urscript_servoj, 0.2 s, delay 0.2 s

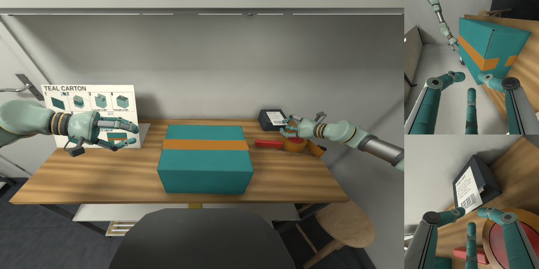R joints 66 66 -82 80 -73 23 -41, 651 -415 884, 76 37 -53, -48 -23 -85, 27, tips 0 -22 146, 18 11 145, -18 11 145. L joints 55 77 -50 117 -63 58 143, 433 218 1050, 24 -87 -42, -59 22 -78, 30, tips 0 23 147, 20 -11 147, -20 -11 147. Torso joints 331. Base. Head 0 45. Camera 106 0 1368, 71 0 -71, 0 -100 0
servoj([1.1572, 1.1565, -1.4339, 1.4005, -1.2683, 0.3972, -0.7092]) # right
rq_move(207) # right
set_thumb([0.000, -0.022, 0.146]) # right
set_index([0.018, 0.011, 0.145]) # right
set_middle([-0.018, 0.011, 0.145]) # right
servoj([0.9680, 1.3453, -0.8744, 2.0479, -1.0987, 1.0119, 2.4931]) # left
rq_move(201) # left
set_thumb([0.000, 0.023, 0.147]) # left
set_index([0.020, -0.011, 0.147]) # left
set_middle([-0.020, -0.011, 0.147]) # left
set_torso([0.331])
set_base([0.000, 0.000, 0.0000])
set_head([0.0001, 0.7796])

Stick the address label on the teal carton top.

servoj([1.1443, 1.0817, -1.4093, 1.3096, -1.2464, 0.4185, -0.7665]) # right
rq_move(208) # right
set_thumb([0.000, -0.022, 0.147]) # right
set_index([0.019, 0.011, 0.147]) # right
set_middle([-0.019, 0.011, 0.147]) # right
servoj([0.9677, 1.3463, -0.8740, 2.0493, -1.0979, 1.0110, 2.4931]) # left
set_base([0.000, 0.000, 0.0001])
set_head([-0.0024, 0.7803])
